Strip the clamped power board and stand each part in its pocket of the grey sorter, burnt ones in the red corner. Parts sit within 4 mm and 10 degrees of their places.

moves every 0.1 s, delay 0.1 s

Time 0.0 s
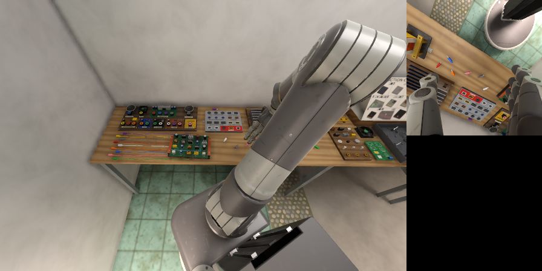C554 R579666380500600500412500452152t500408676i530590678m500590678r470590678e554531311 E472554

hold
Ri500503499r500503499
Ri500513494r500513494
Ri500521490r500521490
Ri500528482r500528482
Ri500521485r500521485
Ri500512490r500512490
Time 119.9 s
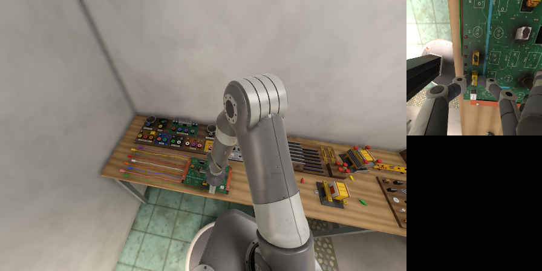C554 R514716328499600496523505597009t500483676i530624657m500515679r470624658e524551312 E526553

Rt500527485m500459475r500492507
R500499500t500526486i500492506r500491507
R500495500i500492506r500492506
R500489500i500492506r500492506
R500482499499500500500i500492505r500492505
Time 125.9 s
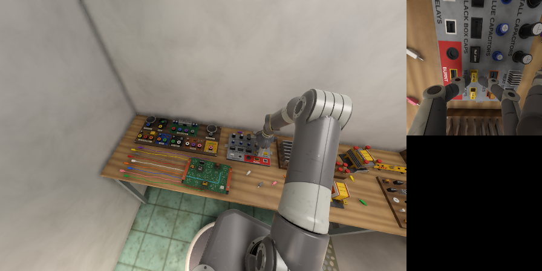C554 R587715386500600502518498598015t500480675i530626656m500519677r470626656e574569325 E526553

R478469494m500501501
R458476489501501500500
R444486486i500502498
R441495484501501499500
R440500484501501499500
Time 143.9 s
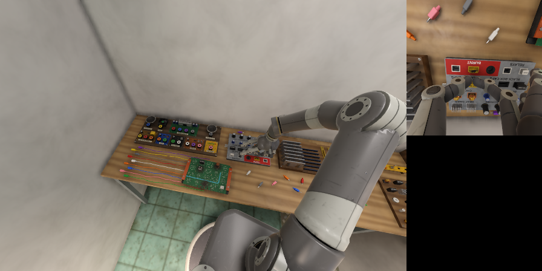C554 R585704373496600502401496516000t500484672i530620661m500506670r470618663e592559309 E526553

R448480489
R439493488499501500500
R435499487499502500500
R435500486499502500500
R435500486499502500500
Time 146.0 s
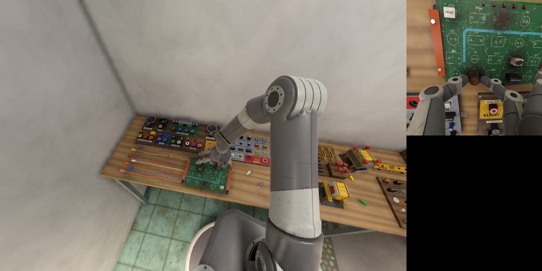C554 R521714358496600501403496523025t500475676i530625657m500524678r470625657e550557321 E526553

Rt500504500m500495500
Rt500500501m500499499
Rt500510496i500496503m500484493r500498502
Rt500520491i500493506m500469484r500495505
Rt500527486i500493506m500459477r500491508
R500498500t500526487i500492506m500460478r500491507
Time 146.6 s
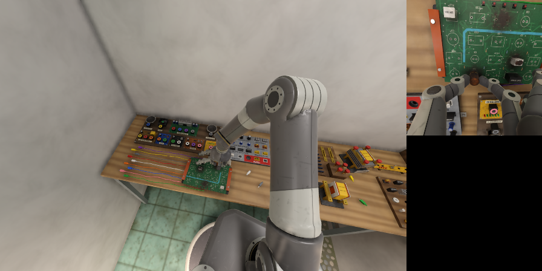C554 R521714358496600501403496523016t500480675i530621660m500519677r470622660e550557321 E526553

R500494500t500525488i500492506r500492506
R501488500i500492506r500492506
R505482500i500492505r500492505
R511478503500499500500i500492505r500492505
R525481508i500492505
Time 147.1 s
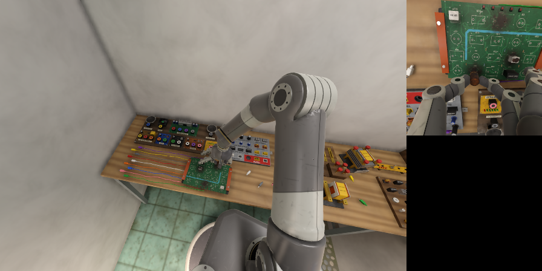C554 R523708359496600501403496522015t500480675i530609669m500518677r470609669e552554318 E526553

R540487513500499500500i500492505r500493504
R553493517499498500500i500492505r500494503
R561497519
R564500520500499500500r500496502
R563502520500499500500i500499500r500496502
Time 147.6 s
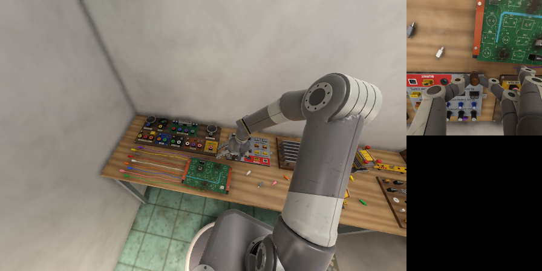C554 R548703367496600500402496520015t500480675i530599675m500518677r470600674e569553314 E526553

R556506518500498500500
R546511514
R528518508i500498501r500498501
R511522503
R502519501
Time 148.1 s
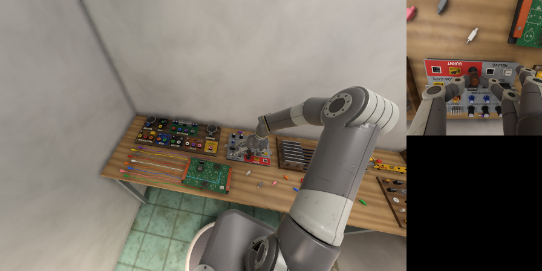C554 R572709375496600500402496518015t500480675i530597675m500518677r470596676e585561315 E526553

R499512500
R500505500
hold
R499500500
hold
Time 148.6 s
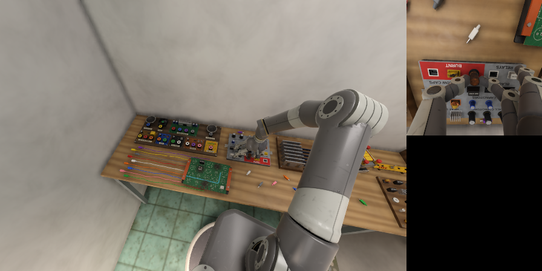C554 R572714375496600500402496518015t500480675i530596676m500518677r470596676e586565318 E526553

hold
hold
R500501500
R500504500501500501500
R501507500
R501508500
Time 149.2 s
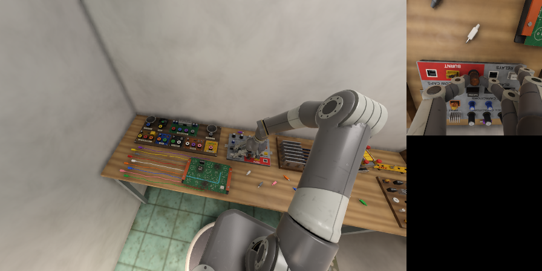C554 R572715375496600501402496518015t500480675i530596676m500518677r470596676e586566318 E526553

R500505500
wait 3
Rt500513495m500479492
Rt500499500m500499500
Rt500498500m500501500
Rt500497500m500502500
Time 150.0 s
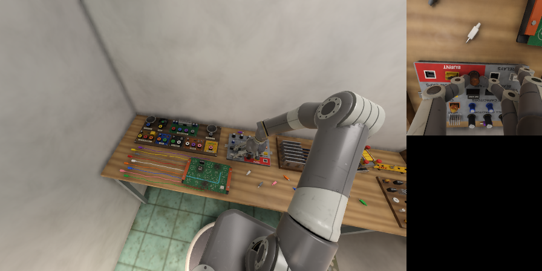C554 R572717375496600501402495517016t500479675i530596676m500519677r470596676e586567319 E526553

Rt500498500m500502500
Rt500498500m500502500
hold
Ri500507497r500507497
Rt500498500i500517491m500502500r500517490
Ri500517490r500521487
Rt500498501i500512492r500518487
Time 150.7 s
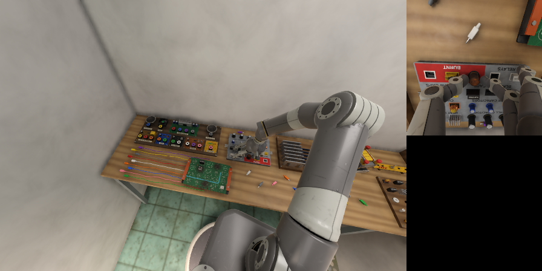C554 R572717375496600501402495518024t500476675i530603673m500523678r470602673e586567319 E526553

Rt500498501i500513490r500513490
Ri500513489r500509493
R500494500t500502499i500512490m500497499
R500484500t500510497i500505496m500485495r500498501
R493476498t500504499i500505495m500494499r500500499
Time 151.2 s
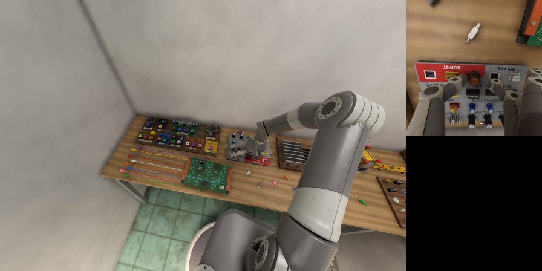C554 R572716375496600501402495517027t500473676i530619662m500524678r470624658e586567318 E526553

R481473495t500512496i500501499m500484494r500497503
R465479491t500497501i500505496m500508503r500504497
R449489487499501500500t500496502i500503497m500508503
R440496484i500505496
R437499484500501500500i500505496
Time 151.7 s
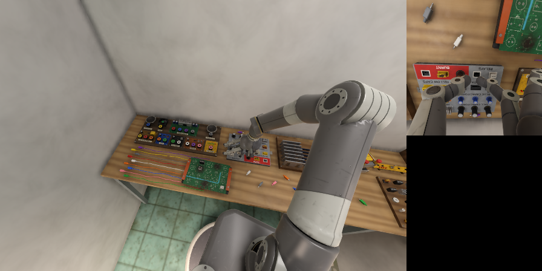C554 R558705372496600501402495518015t500479674i530621661m500518676r470624658e578556315 E526553

R437499483500501500500
R437500483500501500500i500503497
R437500484500501500500
R437500483499501500500
R438502484499501500500
